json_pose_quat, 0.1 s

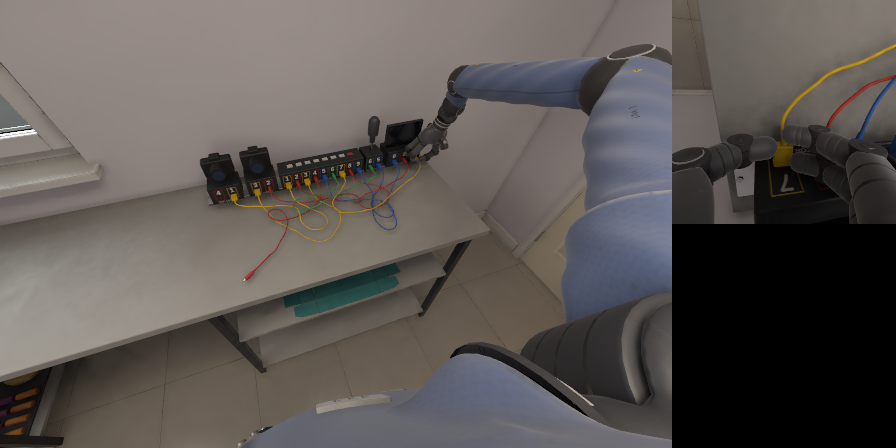R 911 -661 40, 19 19 -96, 0 98 20, 8, tips 0 -19 160, 15 7 162, -15 17 161. Base. Head -19 49. Camera 129 -34 709, 62 -21 -75, -32 -95 0
{"arm": {"position": [0.911, -0.661, 0.040], "rotation": [0.097, 0.011, 0.990, 0.099], "gripper": 0.008, "thumb": [0.000, -0.019, 0.160], "index": [0.015, 0.007, 0.162], "middle": [-0.015, 0.017, 0.161]}, "base": [0.000, 0.000, 0.000], "head": [-0.325, 0.851]}

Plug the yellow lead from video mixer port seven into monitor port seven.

{"arm": {"position": [0.920, -0.661, 0.041], "gripper": 0.000, "thumb": [0.000, 0.005, 0.144], "index": [0.015, -0.013, 0.148], "middle": [-0.015, -0.003, 0.149]}}
